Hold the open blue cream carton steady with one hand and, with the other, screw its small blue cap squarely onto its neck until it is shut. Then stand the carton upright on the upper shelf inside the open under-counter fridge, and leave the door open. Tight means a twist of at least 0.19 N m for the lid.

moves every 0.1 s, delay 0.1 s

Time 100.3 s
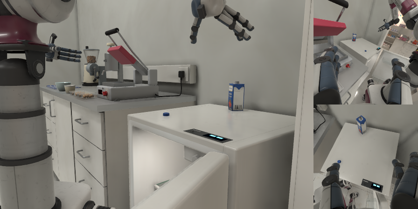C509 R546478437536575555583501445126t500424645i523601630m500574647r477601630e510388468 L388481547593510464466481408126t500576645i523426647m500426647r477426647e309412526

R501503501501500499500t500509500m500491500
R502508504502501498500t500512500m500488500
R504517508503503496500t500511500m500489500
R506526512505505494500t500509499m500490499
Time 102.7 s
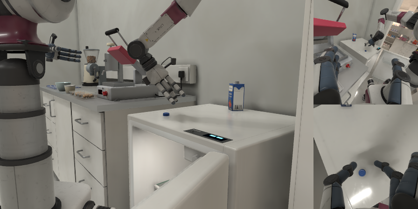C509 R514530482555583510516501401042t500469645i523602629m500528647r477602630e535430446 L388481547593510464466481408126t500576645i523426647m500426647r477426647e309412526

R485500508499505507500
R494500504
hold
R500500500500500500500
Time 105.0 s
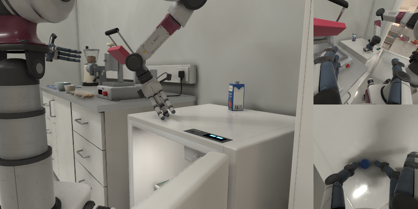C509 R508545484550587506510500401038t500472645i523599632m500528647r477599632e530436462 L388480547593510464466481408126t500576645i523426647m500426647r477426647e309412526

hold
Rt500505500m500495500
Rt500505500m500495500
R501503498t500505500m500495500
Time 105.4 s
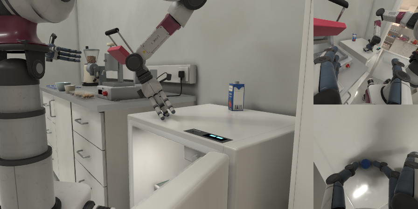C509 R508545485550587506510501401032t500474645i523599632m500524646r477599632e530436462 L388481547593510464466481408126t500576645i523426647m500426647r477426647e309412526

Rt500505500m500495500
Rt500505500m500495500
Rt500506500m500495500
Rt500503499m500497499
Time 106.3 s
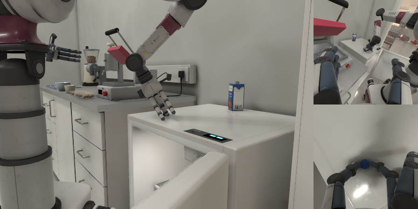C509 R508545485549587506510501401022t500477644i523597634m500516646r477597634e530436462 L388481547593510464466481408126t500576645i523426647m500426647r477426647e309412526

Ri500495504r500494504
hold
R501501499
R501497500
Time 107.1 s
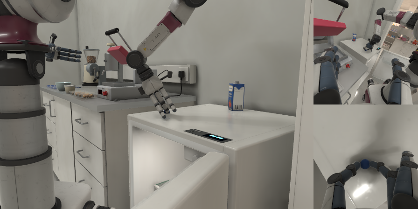C509 R509541485549587504509500400021t500478644i523590640m500517646r477586642e531433459 L388481547593510464466481408126t500576645i523426647m500426647r477426647e309412526

R532475515500509499500i500500499r500505497
R539476518500512499500m500492497
R543476519500512500500m500493498e506495474
R545476519500511500500i500504497
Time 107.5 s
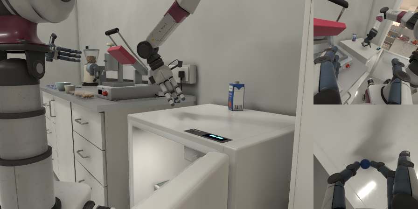C509 R522531490550587498496500400023t500477645i523586642m500517646r477589640e534428448 L388480547593510464466481408126t500576645i523426647m500426647r477426647e309412526

R546477519t500507498m500491497
R546478519500501499500t500505498i500505497m500492497
R546480517500495499500t500506498m500491497
R547481515500490499500t500507498m500490496
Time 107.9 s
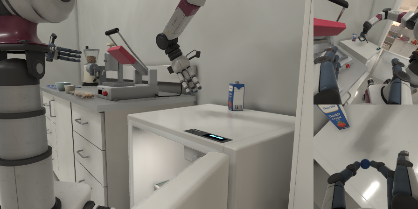C509 R541521498548587493487499401022t500478645i523586642m500518646r477590639e536426440 L388481547593510464466481408126t500576645i523426647m500426647r477426647e309412526

R548481514500486499500t500508498i500501499m500488496r500499500
R547481515501484499500t500509497m500486495
R547482514501485499500t500510496m500485494
R546483514500485499500t500512496i500497501m500483493
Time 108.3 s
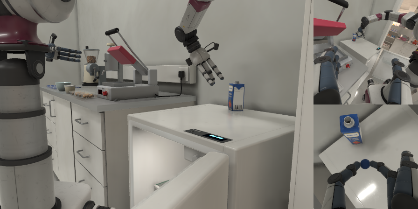C509 R562513505549587502505500400022t500478645i523588640m500517646r477587641e537428432 L388480547593510464466481408126t500576645i523426647m500426647r477426647e309412526

R540485512500487499500i500496502
R533487511501489499500i500495503r500504497
R522491507501493499500i500494503
hold
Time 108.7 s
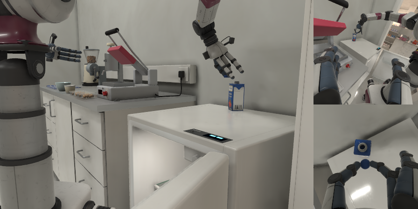C509 R580506511548587512525500403021t500478644i523584642m500517646r477584643e537428430 L388481547593510464466481408126t500576645i523426647m500426647r477426647e309412526

R501499501500499499500t500509497i500497501m500486495
Rt500505498i500497501m500491497
Rt500504499i500499500m500493498r500506496
R501501501i500501499r500507496
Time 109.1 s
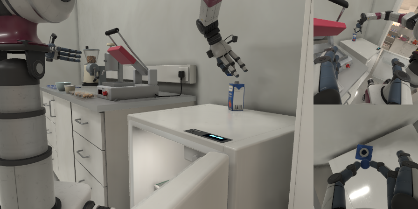C509 R581505511548587513526500404021t500478644i523579644m500517646r477584643e537428430 L388481547593510464466481408126t500576645i523426647m500426647r477426647e309412526

R504502501i500503499
R508503503m500493498
R512504504
R514505506
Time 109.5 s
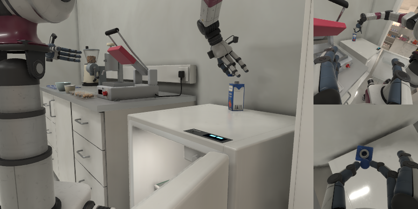C509 R583506512548587513526500404022t500477645i523582644m500517646r477590640e537427433 L388480547593510464466481408126t500576645i523426647m500426647r477426647e309412526

R514507505
R512508505
R508508503
R505508502
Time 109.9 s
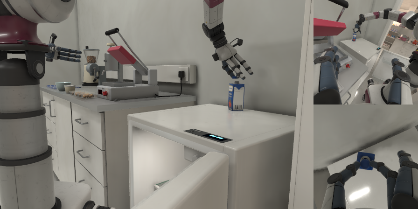C509 R588509514548587513526500403022t500477645i523582644m500517646r477590639e536426438 L388481547593510464466481408126t500576645i523426647m500426647r477426647e309412526

R502508501
R500508500i500501499
R500506499
R500505499t500506498m500492497
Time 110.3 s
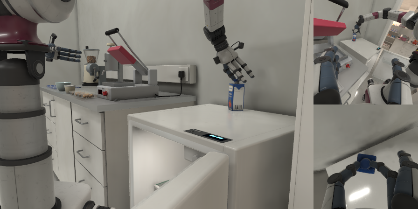C509 R590512515548587513526500404022t500477645i523582644m500517646r477590639e536426441 L388480547593510464466481408126t500576645i523426647m500426647r477426647e309412526

Rt500508498i500498501m500491497
Rt500509497i500497502m500489496r500499501
Rt500510497i500496502m500488496
Rt500511496m500490496
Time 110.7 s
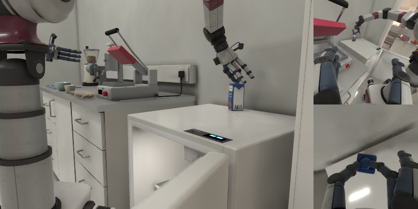C509 R590512515548587513526500404022t500477645i523581644m500516645r477590639e536426441 L388480547593510464466481408126t500576645i523426647m500426647r477426647e309412526

Rt500507499m500492498r500498501
Rt500494504i500498501m500507504r500495503
Rt500468506i500497501m500529507
Rt500454501i500496501m500548503r500494502
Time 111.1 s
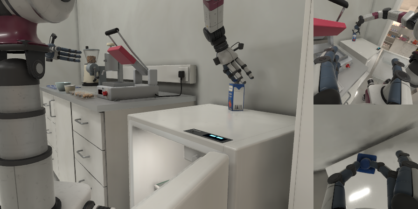C509 R589512515548587513526500404024t500476646i523578645m500518646r477585643e536426441 L388481547593510464466481408126t500576645i523426647m500426647r477426647e309412526

Rt500457497i500497501m500547497r500496501
Rt500472495m500530495r500498500
Rm500516495r500500499
Rt500492498m500507498r500501499
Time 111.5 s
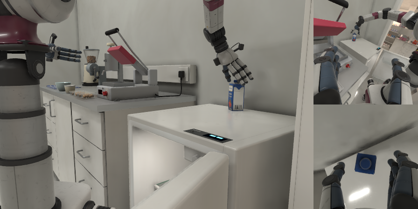C509 R590513514548587513526500404117t500433648i523574646m500567649r477575648e536426441 L388480547593510464466481408126t500576645i523426647m500426647r477426647e309412526

Rt500496498i500498500m500501499r500500498
R500501500500500499500t500506499i500490501m500491500r500492498
R500502500501501498500t500510499i500488500m500488500r500490497
R499504500501502495500t500510499i500489500m500489500
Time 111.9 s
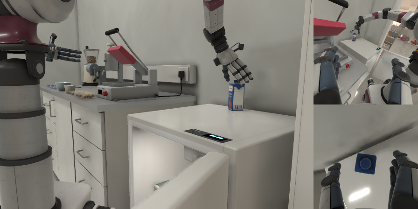C509 R590513514549586513526500404124t500428646i523571647m500570647r477569649e536426441 L388480547593510464466481408126t500576645i523426647m500426647r477426647e309412526

R499507499501502491500t500508499i500490499m500489499r500492498
R498509500502502487500t500507500i500489500m500489500r500489500
R498511500502503485500t500506500i500489500m500489500r500488500
R498512500502504485500t500507500i500495500m500495500r500495500
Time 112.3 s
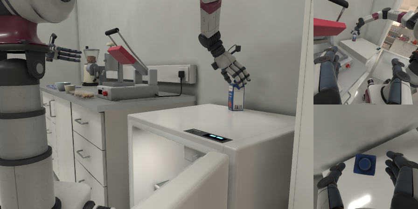C509 R590516514559580513523499403098t500439645i523556647m500555647r477557646e536426442 L388481547593510464466481408126t500576645i523426647m500426647r477426647e309412526

R498513500503504485500t500507500i500495500m500495500r500495500
R498513500503504484500t500508499r500496500
R498512500502504484500t500499500i500498500m500498500r500498500
R498513500502504484500t500503500i500495500m500496500r500495500
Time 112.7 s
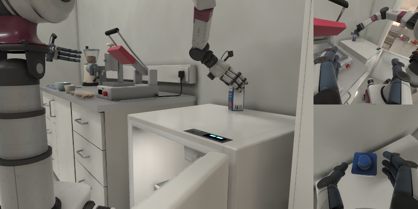C509 R589520514576564512517498402084t500447645i523549647m500548647r477549647e534429451 L388480547593510464466481408126t500576645i523426647m500426647r477426647e309412526

R498513500503504484500t500503500i500499500m500499500r500499500
R498513500503503484500t500505500i500498500m500498500r500498500
R498512500502503484500t500510500i500496500m500496500r500496500
R499512500502504485500t500502500i500501500m500501500r500501500
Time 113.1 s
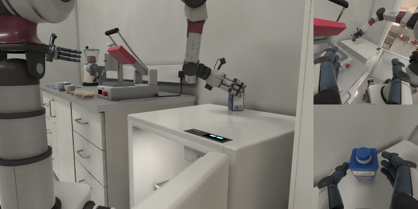C509 R589525514589544509511498401079t500449645i523546647m500546647r477546647e530436462 L388481547593510464466481408126t500576645i523426647m500426647r477426647e309412526

R499512500502504485500
R499511500502503487500
R499509500502502489500
R499506500501502493500
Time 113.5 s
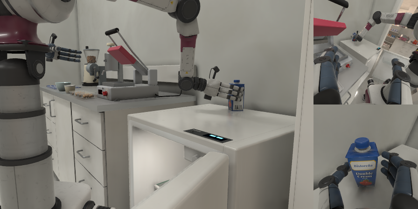C509 R589530514597524506506499400076t500452645i523546647m500546647r477547647e523447473 L388481547593510464466481408126t500576645i523426647m500426647r477426647e309412526

hold
hold
hold
Rt500504500i500495500m500495500r500495500
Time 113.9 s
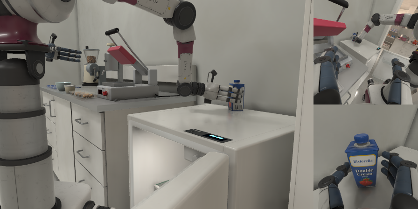C509 R588531514598518504504500400077t500452645i523547647m500546647r477547647e521451475 L388480547593510464466481408126t500576645i523426647m500426647r477426647e309412526

hold
Ri500495500m500495500r500495500
Rt500503500i500495500m500495500r500495500
Rt500504500i500495500m500495500r500495500
Ri500495500m500495500r500495500
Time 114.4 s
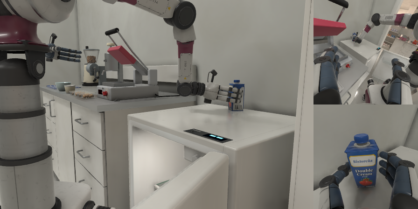C509 R588531514598518504504500400067t500456645i523540647m500540647r477541647e521451475 L388481547593510464466481408126t500576645i523426647m500426647r477426647e309412526

Rt500504500i500495500m500495500r500495500
Rt500505500i500495500m500495500r500495500
Ri500495500m500495500r500495500
Rt500505500i500495500m500495500r500495500
Rt500500499i500495500m500495500r500495500
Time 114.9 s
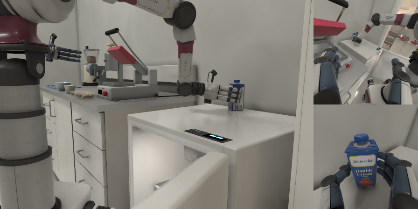C509 R588531514598518504504500400055t500460645i523533647m500533647r477534647e521451475 L388481547593510464466481408126t500576645i523426647m500426647r477426647e309412526

Ri500495500m500495500r500495500
Rt500501500i500499500m500499500r500499500
Rt500513498i500496499m500496499r500496499
Rt500523496i500492498m500492498r500492498
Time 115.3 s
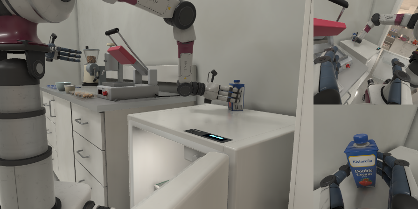C509 R588531514598518504504500400053t500459645i523530647m500530647r477531647e521451475 L388480547593510464466481408126t500576645i523426647m500426647r477426647e309412526

Rt500528493i500488497m500488497r500488497
hold
Rt500526493i500486497m500486497r500486497
hold
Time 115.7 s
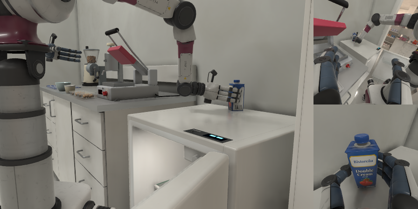C509 R588531514598518504504500400050t500463645i523530647m500530647r477531647e521451475 L388481547593510464466481408126t500576645i523426647m500426647r477426647e309412526

hold
hold
Li500495498r500495498
Li500485492r500485492
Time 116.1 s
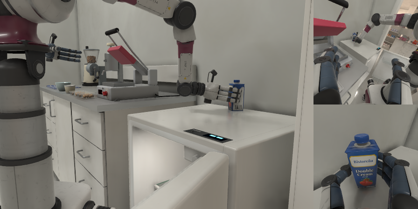C509 R588531514598518504504500400050t500463645i523530647m500530647r477530647e521451475 L388481547593510464466481408126t500576645i523426647m500426647r477426647e309412526

Li500481490r500481490
Li500478486r500478486
hold
Li500490492r500490492
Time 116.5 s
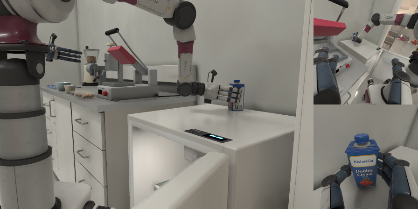C509 R588531514598518504504500400050t500463645i523530647m500530647r477530647e521451475 L388481547593510464466481408126t500576645i523407637m500426647r477407637e309412526

hold
Li500498498r500498498
Lt500495500m500505500
R500496500 L500500499498499502500t500488500m500512500
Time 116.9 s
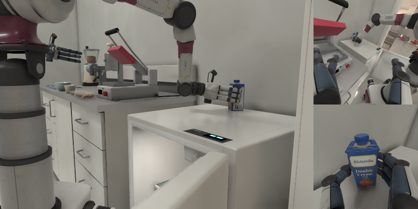C509 R588531514598518504504500400050t500463645i523530647m500530647r477530647e521451475 L388481547593510464466481408126t500576645i523398629m500426647r477398629e309412526

R499491500 L500499497496498504500t500488500m500512500
R497484500501498499500 L500498495492496506500t500490499m500511499
R494479501501495500500 L500498493489495509500t500493500m500511500
R489474503500491500500 L500498491486493511500t500494500m500512500
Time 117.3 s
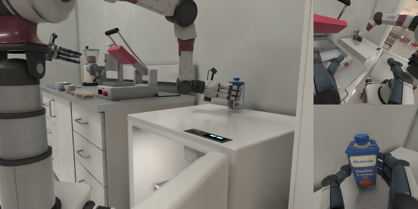C509 R588528514598517505505500400050t500463645i523530647m500530647r477530647e522448474 L389480546593513466471473408106t500563645i523398629m500440647r477398629e309410525

R485472503500488500500e515474479 L500498490484492512500t500494500m500512500
R480473504500484499500 L500497490483491513500t500493499m500512500
R478474505500482499500 L500497490484491513500t500492499m500512500
R476474506500481500500 L500498490484490512500t500492500m500512500
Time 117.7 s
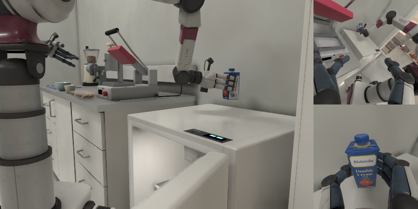C509 R581517516596518522522500403050t500463645i523530647m500530647r477530647e528436466 L389479543594522473488449415085t500556645i523398629m500454647r477398629e309401522

R476474506500480500500 L500498490484489511500t500491500m500512500e509478490
R476474506500480499500 L500497490484489511500t500491500m500511500e510477489
R476474506500480499500 L500497490484489511500t500490500m500505500
R476474506501480499500 L500498491484488510500t500491500m500504500
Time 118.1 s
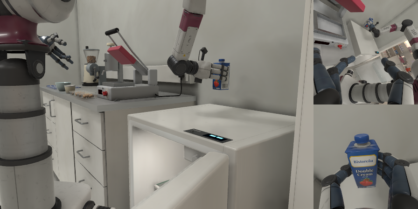C509 R570505519584518551552500415050t500463645i523530647m500530647r477530647e534425450 L389479538593534482513428432059t500546645i523398629m500469647r477398629e313388516

R476474506501480500500e503479472 L500498490484488510500t500490500
R476474507500480500500 L501497490484487509500t500488500m500502500
R476474507500480499500 L501497490484487509500t500498499m500505499
R476476505500481499500 L501498491485487509500t500491498i500504503m500517495r500504503
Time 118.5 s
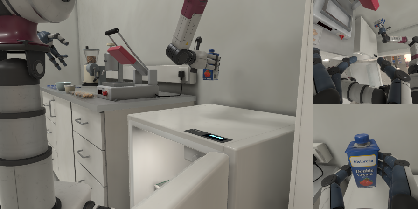C509 R560496522568518571572500430050t500463645i523530647m500530647r477530647e534417441 L389478535590542490532418452048t500537645i523398629m500471647r477398629e315382512

R475480503500481500500 L503499491485487509500t500498500i500499500m500501500r500499500e518481487
R471487498500481500500 L506501491485486510500t500490499i500502502m500509498r500502502
R466495493500481500500 L509502492485486511500t500498501i500498499m500491503r500498499
R461504487501480500500 L512503493486486511500m500493501
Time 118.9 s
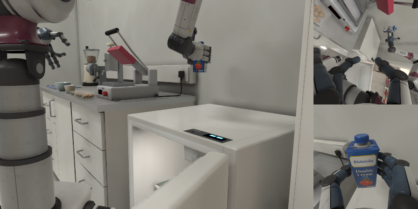C509 R548487523546518587588500453050t500463645i523530647m500530647r477530647e531406439 L390478531585552496550416479034t500531644i523398630m500479645r477398630e322375507

R456511483501480500500 L513504493487486510500
R454516480500480500500 L513504493487485510500
R454518479500480500500 L513504493488484510500
R453518479500480500500 L514504493488483510500
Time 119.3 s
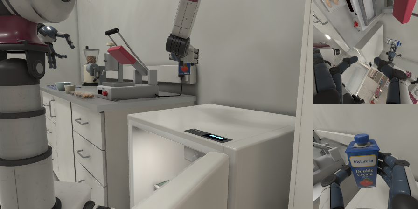C509 R530491517519518596598500480050t500463645i523530647m500530647r477530647e532406437 L395480528577564502564424508039t500530645i523397629m500473646r477397629e333369501

R453518479500480500500 L514504493489483509500
R454518479500480500500 L513504493490483509500e529492482
R453518479500480500500 L513504493490482509500e529493482
R453517479501480500500 L514504493491481508500
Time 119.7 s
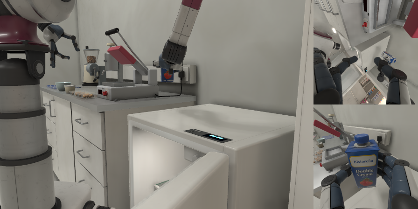C509 R509499508491518598600500509050t500463645i523530647m500530647r477530647e534412437 L401482526566575508568437537040t500530645i523397629m500472646r477397629e344365494

R454517479501480500500 L513504493491481508500
R453518480500480500500 L511503492491481508500
R454517481499481500500 L509501492491482507500
R461513485500483500500e503519491 L506501490491485506500e479503513
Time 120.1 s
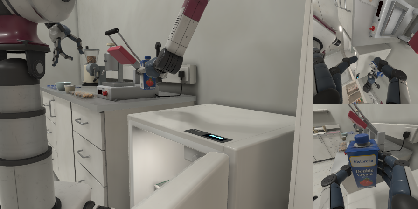C509 R489506499464517592593500536050t500463645i523530647m500530647r477530647e536422435 L406484523553584513560452563040t500530645i523397629m500472646r477397629e353363488

R467510489500485500500 L504501491492488505500e444518541
R469509493500487500500 L502498494493488505500e443523543
R462507497500485500500 L500497494492486506500e467519527
R457504499500482500500 L502498488490484507500e490510513
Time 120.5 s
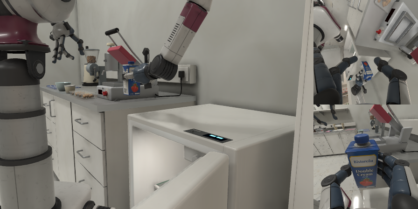C509 R473511493445517582583500556050t500463645i523530647m500530647r477530647e537430431 L408484519543589513549465580040t500530645i523397629m500472646r477397629e336368500

R457502503500481500500e499514515 L503498485490483508500e501505506
R456500509499482499500e496504547 L502498487490483508500e507501502
R451499513499481500500e491500564 L501499490491483508500e506501502
R449497513500480500500e486500566 L501499488491482509500e515499497
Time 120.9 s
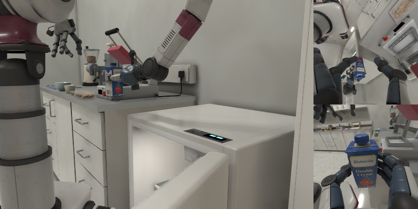C509 R454512494426517565566500575050t500463645i523530647m500530647r477530647e537436437 L408483514530595509530482593040t500530645i523397629m500472646r477397629e335371503

R449497511500480500500e480501564 L502498486492481510500
R449496512500481500500e475500562 L503497486494481510500
R449497513500481500500e471499559 L502498488495482510500
R451497513500482500500 L501498489495482509500
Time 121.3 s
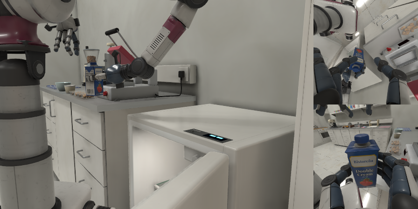C509 R430511499409517538539500592050t500463645i523530647m500530647r477530647e526436470 L409482507513599504502496600040t500530645i523397629m500472646r477397629e345369499

R457498511500484500500 L502498489496484508500
R465498509500487500500 L501499490498487507500
R478498506500492500500 L500499494499492505500
R491498503
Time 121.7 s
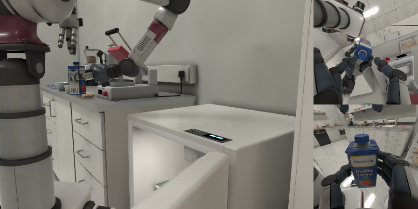C509 R414510503403517519519500598050t500463645i523530647m500530647r477530647e515435484 L409481504502600501482500598040t500530645i523397629m500472646r477397629e351368497

L501500500
L501500500500500500500
L500500500t500499500m500501501
L500502500t500496499m500504499
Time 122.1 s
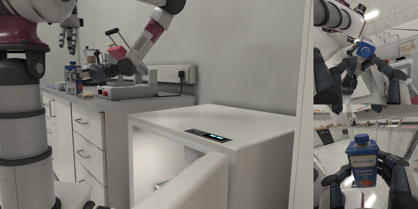C509 R412510503403518516516500599050t500463645i523530647m500530647r477530647e513434487 L409481503500600500479500598040t500530645i523397629m500472646r477397629e352368497

L500506500t500499500m500501500
L500511500
L500515499
L500518499
